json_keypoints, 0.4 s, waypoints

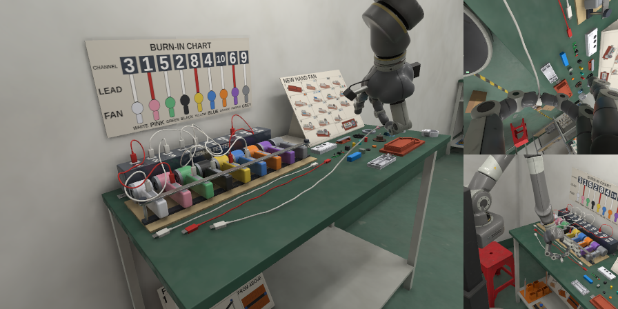R 284 -362 157, -7 -48 -88, 48 -79 39, 5, tips 0 -18 158, 30 97 176, 0 10 160, -30 95 176. Base. Camera 325 423 341, 45 -83 -33, -89 -45 -7
{"arm": {"points": [292.9, -305.0, 261.9, 278.5, -352.7, 152.1, 290.3, -372.0, 161.7], "thumb": [0.0, -17.6, 158.4], "index": [30.3, 96.7, 175.6], "middle": [0.0, 10.3, 160.2], "ring": [-30.3, 95.3, 176.0]}, "base": [0.0, 0.0, 0.000]}

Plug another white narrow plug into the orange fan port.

{"arm": {"points": [327.6, -297.9, 275.9, 340.3, -348.2, 167.2, 346.3, -364.5, 177.3], "thumb": [0.0, -8.2, 152.9], "index": [30.3, 94.2, 176.3], "middle": [0.0, -3.1, 152.6], "ring": [-30.3, 94.4, 176.0]}}
